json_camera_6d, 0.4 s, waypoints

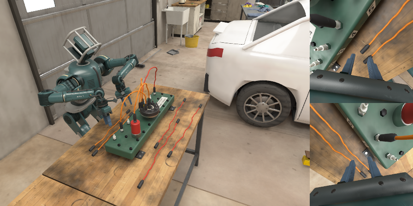R -299 131 1431, 19 92 35, 63 16 -76, 36. L -201 5 1672, 30 80 51, -95 28 12, 36. Base. Camera 990, -2 -85 -53
{"right": {"position": [-0.299, 0.131, 1.431], "rotation": [0.753, -0.368, 0.545, 0.629, 0.159, -0.761], "gripper": 0.036}, "left": {"position": [-0.201, 0.005, 1.672], "rotation": [0.047, 0.523, -0.851, -0.952, 0.281, 0.120], "gripper": 0.036}, "base": [0.000, 0.000, 0.000]}

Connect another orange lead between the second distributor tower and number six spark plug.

{"right": {"position": [-0.354, 0.183, 1.411], "rotation": [0.548, -0.103, 0.830, 0.833, 0.153, -0.531], "gripper": 0.036}, "left": {"position": [-0.220, 0.012, 1.689], "rotation": [-0.207, 0.781, -0.589, -0.948, -0.010, 0.319], "gripper": 0.036}, "base": [0.000, 0.000, 0.000]}
